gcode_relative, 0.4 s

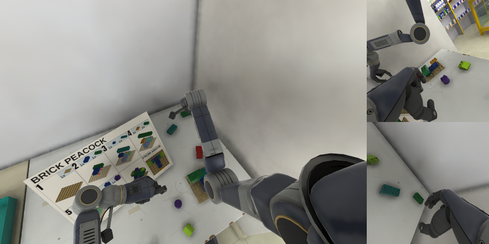R 609 -198 143, 7 -32 -94, 97 22 -1, 45, tips 15 17 124, 24 77 126, 7 77 126, -10 40 66, -21 39 59. L 280 41 77, 3 -34 -94, -9 94 -34, 29, tips 16 -16 107, 16 -77 107, 6 -44 74, -10 -40 66, -21 -39 59. Base. Head -15 50. Camera 107 -20 710, 61 -17 -77, -27 -96 0

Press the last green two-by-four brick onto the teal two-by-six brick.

T1 G91 G1 X85.0 Y-4.3 Z-28.5 A-0.1 B0.1 C-0.2 S45.2
T2 G91 G1 X0.0 Y0.0 Z0.0 A0.0 B0.0 C0.0 S29.3
